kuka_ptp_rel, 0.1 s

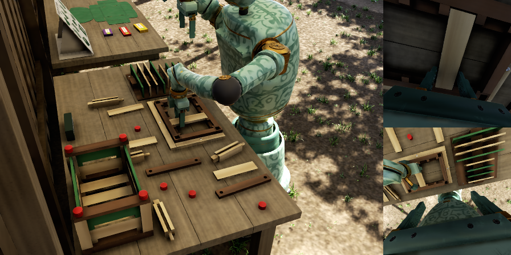R joints 140 22 -80 109 -92 123 -129, 346 -47 326, 0 0 -100, 0 -100 0, 110. L joints 107 36 -105 118 113 -92 -71, 444 131 18, 0 0 -100, 0 100 0, 48. Torso joints 217. Base. Camera 819 1300 869, -28 -76 -59, -94 34 0

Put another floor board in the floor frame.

L: PTP_REL {A1 0.68, A2 -0.11, A3 0.21, A4 0.00, A5 0.95, A6 -0.37, A7 0.09}
L: GRIP(55.8)
